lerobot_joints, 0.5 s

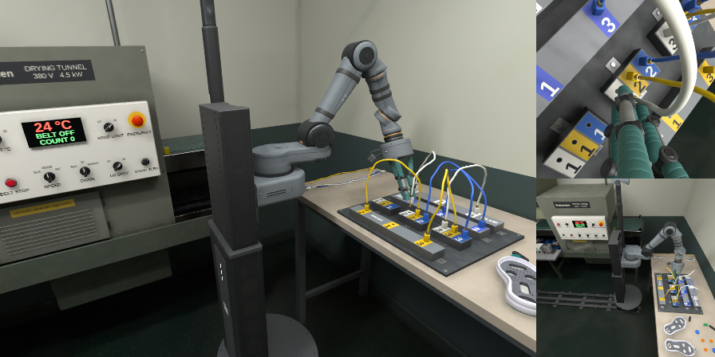R joints 14 -3 24 131 -63 35 28, 487 -213 950, 0 -42 -91, 1 -91 42, 16. Torso joints 792. Base. Camera -355 -874 1385, 39 86 -34, 90 -43 -5
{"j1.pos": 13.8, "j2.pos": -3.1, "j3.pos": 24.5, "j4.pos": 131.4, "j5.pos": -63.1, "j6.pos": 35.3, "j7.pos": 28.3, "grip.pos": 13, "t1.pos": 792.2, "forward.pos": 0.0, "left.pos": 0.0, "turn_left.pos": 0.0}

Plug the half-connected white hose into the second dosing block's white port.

{"j1.pos": 14.9, "j2.pos": -3.8, "j3.pos": 27.5, "j4.pos": 133.8, "j5.pos": -71.8, "j6.pos": 30.1, "j7.pos": 41.3, "grip.pos": 0, "t1.pos": 792.2, "forward.pos": 0.1, "left.pos": -0.1, "turn_left.pos": 0.0}
